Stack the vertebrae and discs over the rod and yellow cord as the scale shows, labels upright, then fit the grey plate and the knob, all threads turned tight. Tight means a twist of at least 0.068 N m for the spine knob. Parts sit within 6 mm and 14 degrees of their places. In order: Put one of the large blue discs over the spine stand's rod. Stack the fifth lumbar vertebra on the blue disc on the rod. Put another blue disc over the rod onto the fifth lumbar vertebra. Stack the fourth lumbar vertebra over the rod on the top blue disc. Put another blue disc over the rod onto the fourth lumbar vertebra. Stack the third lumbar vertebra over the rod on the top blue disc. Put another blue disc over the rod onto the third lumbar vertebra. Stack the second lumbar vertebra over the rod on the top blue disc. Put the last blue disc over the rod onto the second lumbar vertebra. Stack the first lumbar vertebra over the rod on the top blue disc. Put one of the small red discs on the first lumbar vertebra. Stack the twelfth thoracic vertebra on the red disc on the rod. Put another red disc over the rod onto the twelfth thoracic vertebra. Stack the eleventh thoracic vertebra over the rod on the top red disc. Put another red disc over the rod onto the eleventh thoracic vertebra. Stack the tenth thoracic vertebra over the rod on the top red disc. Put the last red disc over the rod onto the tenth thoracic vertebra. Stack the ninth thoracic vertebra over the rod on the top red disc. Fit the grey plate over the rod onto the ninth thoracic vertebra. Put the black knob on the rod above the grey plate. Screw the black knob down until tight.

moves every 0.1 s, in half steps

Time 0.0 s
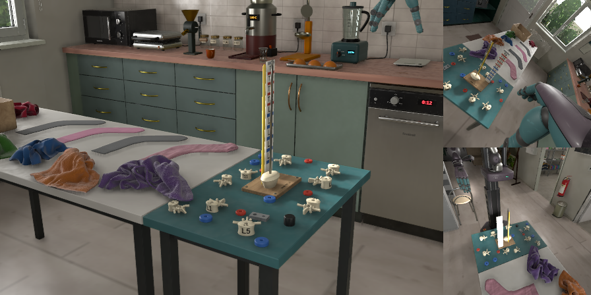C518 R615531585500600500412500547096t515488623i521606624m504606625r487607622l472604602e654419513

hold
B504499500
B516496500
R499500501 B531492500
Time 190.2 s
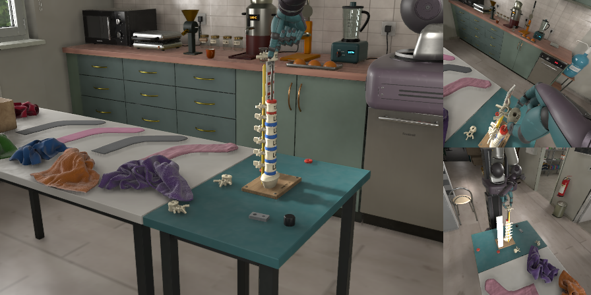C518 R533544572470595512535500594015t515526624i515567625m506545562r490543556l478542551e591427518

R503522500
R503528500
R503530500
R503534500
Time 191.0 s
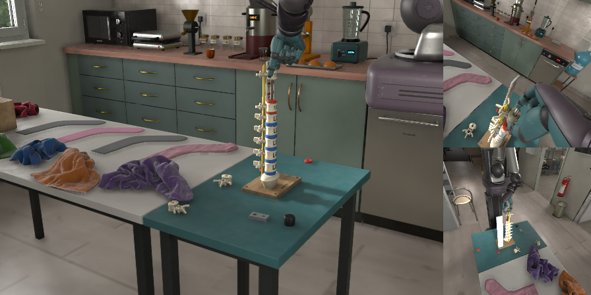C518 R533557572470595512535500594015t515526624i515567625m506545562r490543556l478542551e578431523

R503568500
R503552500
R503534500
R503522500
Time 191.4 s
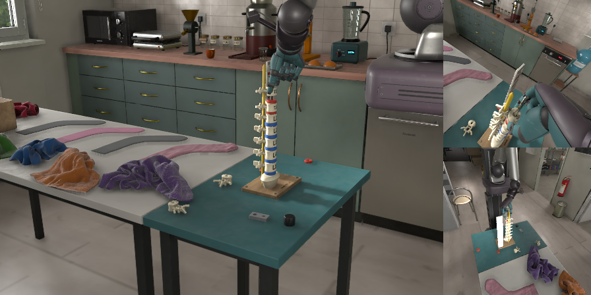C518 R533567572470595511535500594015t515526624i515567625m506545562r490543556l478542551e567436526

R503514500
R503510500
R501506501
R503504500
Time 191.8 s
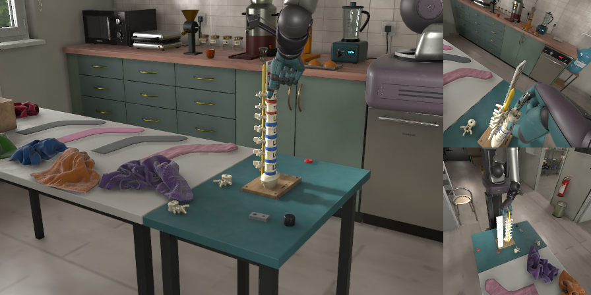C518 R533569572470595512535500594015t515526624i515567625m506545562r490543556l478542551e565438527

hold
hold
hold
Rt500512497i502489497
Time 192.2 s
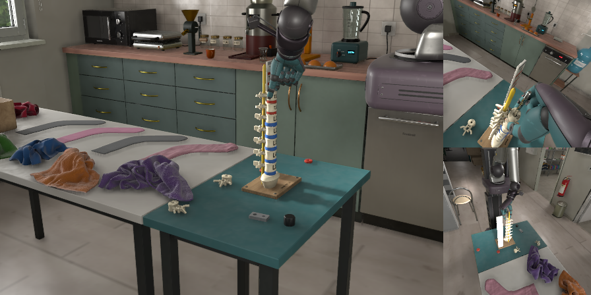C518 R533570572470595512535500594015t515526624i515567625m506545562r490543556l478542551e564438527

Rt500504499i501496499
R501498501t500499500i500501500
Rt500497500i500503500
Rt500495500i500505500
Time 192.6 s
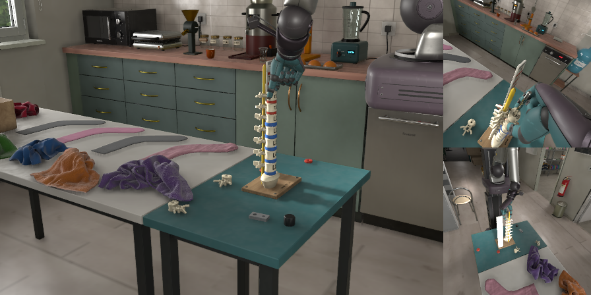C518 R533570572470595512535500594018t515524624i515569625m506545562r490543556l478542551e564438527

R503498500t500494500i500506500m500499505r500498504l500498503
Rt500496500i500504500m500498507r500499504l500499503
Rm500498508r500498507l501498506
Rm500500506l500499502
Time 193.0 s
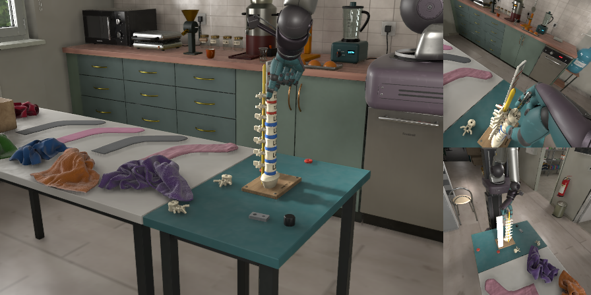C518 R533570572470595512535500594024t515519624i515574625m506543569r490541560l478541554e564438527

R503498500m500501505r500500504l501498504
R503496500r500500502
R511492497m500500502r500500502
R520486494l500500502
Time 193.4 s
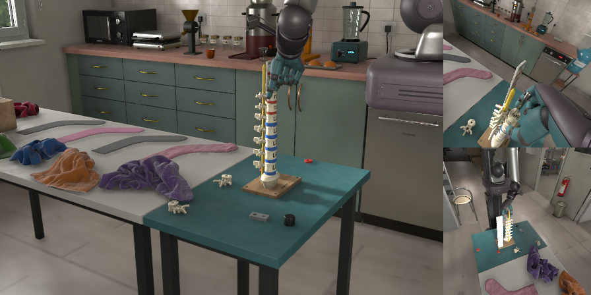C518 R533569572470595512535500594025t515519624i515575625m506544573r490541564l479539558e565438527

R534474488m500500501r500500502
R542464485
R542464485
R534470488
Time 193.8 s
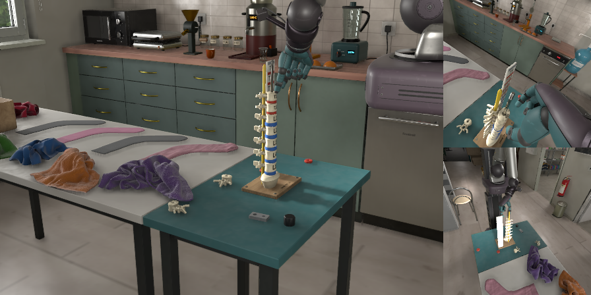C518 R539564570470595512535500594025t515519624i515575625m506543574r490541566l478539559e572434524

R521482493
R511492497
hold
hold
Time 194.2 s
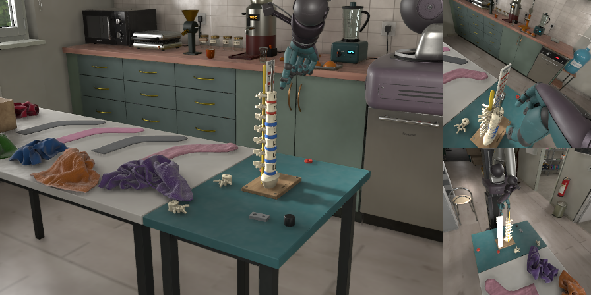C518 R541562569470595512535500594025t515519624i515575625m506543574r490541566l478539559e576432523

hold
Ri500501500
Rt500493501i499509501
Rt500482501i499520501
Rt500473499i500526499
Rt501475497i501522497
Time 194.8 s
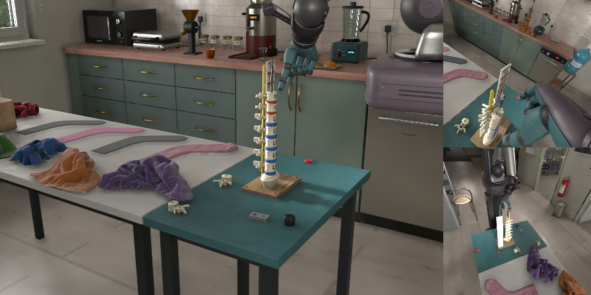C518 R541562569470595512535500594050t514503626i514593626m506544574r490541566l478539559e576432523

hold
hold
Rt500498500
hold
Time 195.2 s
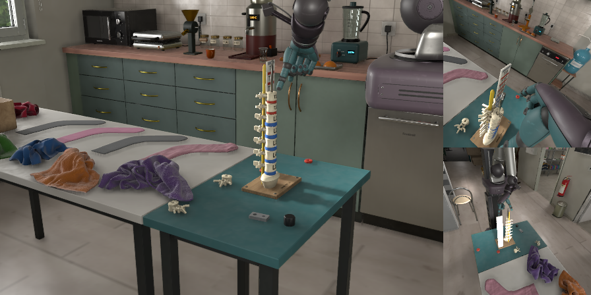C518 R541562569470595512535500594072t515487623i515606624m506544574r490541566l478539559e576432523

hold
hold
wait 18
R507510513499506499500t500504501i500492502
R512526528496512496500t500511501i500482498
